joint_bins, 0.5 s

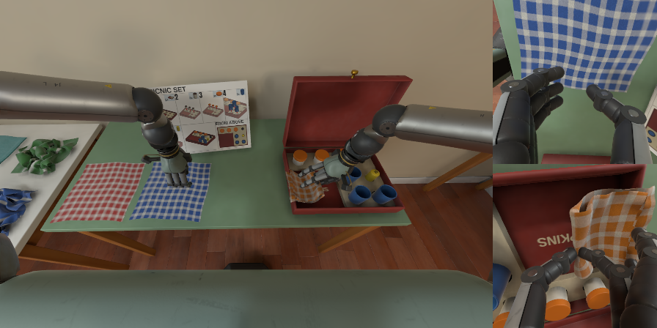R joints 103 61 -123 113 -59 4 51, 461 -285 82, 1 20 -98, 0 98 20, 0, tips 0 -6 145, 23 78 145, 0 11 146, -23 78 145. L joints 109 43 -124 116 -65 4 -20, 464 227 113, -1 0 -100, 100 0 -1, 30, tips 0 25 145, 23 -22 146, 0 -23 147, -23 -23 147. Torso joints 771. Base. Head 0 54. Camera 128 -1 668, 58 0 -81, 0 -100 0

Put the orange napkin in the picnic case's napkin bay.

125 137 125 119 130 130 110 0 128 128 128 128 128 128 128 128 128 128 128 128 128 128 128 128 128 128 128 62 128 128 128 128 128 128 128 128 128 128 128 128 128 128 128 128 128 128
